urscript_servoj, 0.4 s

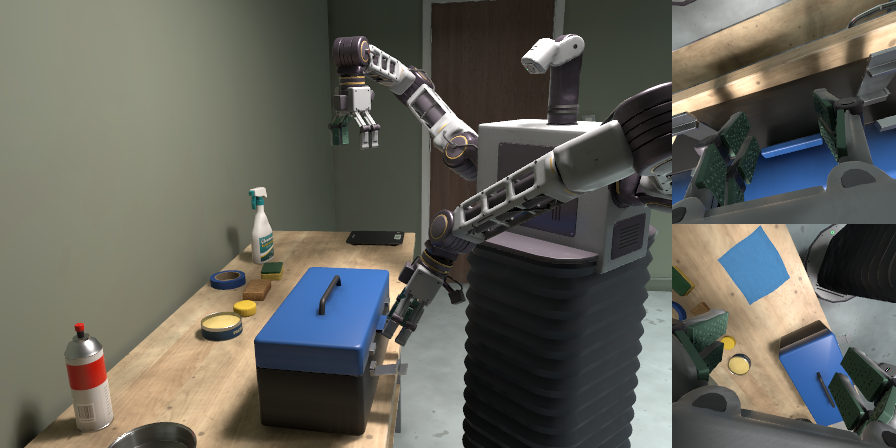R joints 32 122 0 123 -47 101 -151, 327 -390 457, 0 0 -100, 0 100 0, 112. L joints 116 23 -125 121 -109 39 -120, 476 -51 129, 32 -34 -88, 73 68 0, 70. Torso joints 440. Camera 1155 731 624, -54 -80 -26, -82 57 -3
servoj([0.5505, 2.1357, 0.0085, 2.1548, -0.8180, 1.7598, -2.6428]) # right
rq_move(0) # right
servoj([2.0187, 0.4002, -2.1885, 2.1035, -1.9024, 0.6852, -2.1015]) # left
rq_move(97) # left
set_torso([0.440])

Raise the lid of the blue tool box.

servoj([0.5527, 2.1355, 0.0075, 2.1558, -0.8177, 1.7602, -2.6424]) # right
servoj([2.0979, 0.4156, -2.1186, 2.0904, -1.6931, 0.7450, -2.2411]) # left
rq_move(119) # left
